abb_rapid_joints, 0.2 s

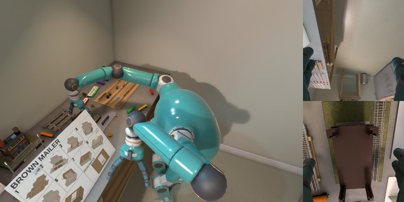R joints 120 43 -77 63 -81 95 70, 619 -100 77, -2 0 -100, -92 39 2, 126, tips 0 -75 146, 12 74 146, -12 74 146. L joints 57 129 3 138 -64 104 -145, 299 381 207, 12 47 -88, -96 27 1, 126, tips 0 75 145, 12 -74 147, -12 -74 147. Torso joints 388. Base. Camera 273 717 866, -9 -77 -63, -100 6 6
T_ROB_R: MoveAbsJ [120.0,42.9,-77.0,63.1,-81.0,94.9,69.8], vmax, fine, tool0;
T_ROB_R: g_MoveTo 126.1;
T_ROB_R: Set_thumb [0.0,-74.6,145.7];
T_ROB_R: Set_index [11.5,73.7,146.2];
T_ROB_R: Set_middle [-11.5,74.4,146.5];
T_ROB_L: MoveAbsJ [57.2,128.9,2.9,137.7,-63.5,104.2,-144.7], vmax, fine, tool0;
T_ROB_L: g_MoveTo 126.1;
T_ROB_L: Set_thumb [0.0,75.2,145.4];
T_ROB_L: Set_index [11.5,-74.1,146.5];
T_ROB_L: Set_middle [-11.5,-74.1,146.5];
Set_torso [387.9];
Set_base [0.0,0.0,0.0];

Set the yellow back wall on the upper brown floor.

T_ROB_R: MoveAbsJ [121.4,42.9,-76.6,62.1,-80.4,96.5,69.4], vmax, fine, tool0;
T_ROB_R: Set_thumb [0.0,-74.9,145.8];
T_ROB_R: Set_index [11.5,73.8,146.2];
T_ROB_R: Set_middle [-11.5,73.7,146.2];
Set_base [0.0,-0.1,0.0];
